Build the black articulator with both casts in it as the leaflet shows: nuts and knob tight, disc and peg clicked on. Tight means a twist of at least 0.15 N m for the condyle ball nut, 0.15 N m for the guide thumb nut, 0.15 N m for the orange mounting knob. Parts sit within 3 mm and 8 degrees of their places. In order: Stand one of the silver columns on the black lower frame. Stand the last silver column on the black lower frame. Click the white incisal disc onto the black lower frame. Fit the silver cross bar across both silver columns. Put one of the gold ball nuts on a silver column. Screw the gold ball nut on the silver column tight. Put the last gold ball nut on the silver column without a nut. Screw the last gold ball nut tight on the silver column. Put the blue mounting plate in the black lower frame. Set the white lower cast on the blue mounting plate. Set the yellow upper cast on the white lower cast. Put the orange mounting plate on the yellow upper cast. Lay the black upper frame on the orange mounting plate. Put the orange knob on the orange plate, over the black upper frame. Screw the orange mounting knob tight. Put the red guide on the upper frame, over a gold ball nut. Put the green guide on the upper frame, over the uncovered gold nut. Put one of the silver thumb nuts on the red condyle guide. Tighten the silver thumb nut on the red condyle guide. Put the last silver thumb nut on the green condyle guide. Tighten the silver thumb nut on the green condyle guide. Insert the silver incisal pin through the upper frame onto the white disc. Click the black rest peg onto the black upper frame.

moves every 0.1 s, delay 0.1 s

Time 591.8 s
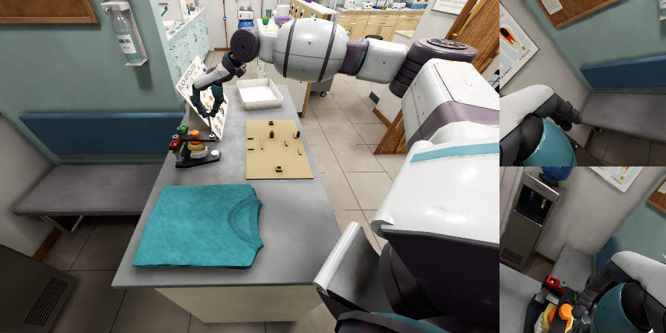C545 R467590402490599502401490513005t521547652i533572654m509572654e606542364 L362529301500600501573501432119t522514652i530370654m506370654e359547196 E453545

hold
hold
hold
R500506499
R500512499
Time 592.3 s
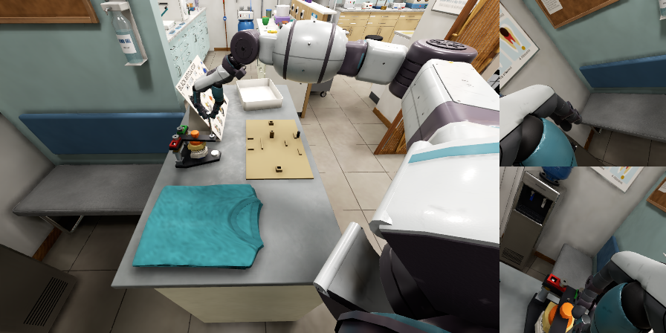C545 R467591402490599502401490513005t521547652i533572654m509572654e606542364 L362529300500600501573501432119t522514652i530370654m506370654e359547196 E453545

R500518500
R500519501
R500521500
R500520500t500508497i499494498m500496498
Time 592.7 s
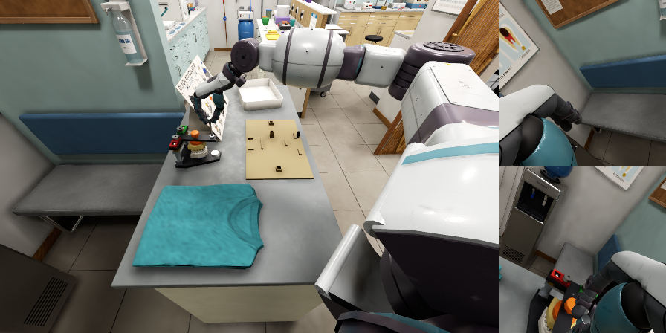C545 R467597402490599502401490513005t521547652i533572654m509572654e606543364 L362529300500600501573501432119t522514652i530370654m506370654e359547196 E453545

R501519500
R500516500
R500514500
R500510500
